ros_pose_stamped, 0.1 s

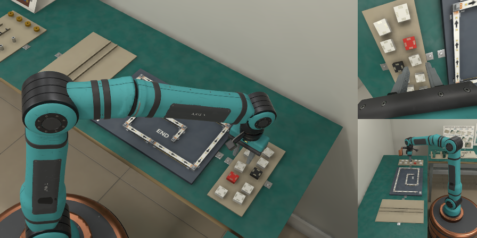R 420 -521 60, 0 1 -100, 25 97 1, 39. Camera -392 -541 1179, 60 18 -78, 36 -93 7
pose: {position: {x: 0.4197, y: -0.5214, z: 0.0602}, orientation: {x: 0.127, y: 0.992, z: 0.004, w: 0.001}}
gripper: {position: 0.0389}

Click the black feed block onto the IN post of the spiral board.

pose: {position: {x: 0.4127, y: -0.5698, z: 0.0445}, orientation: {x: 0.127, y: 0.992, z: 0.000, w: 0.000}}
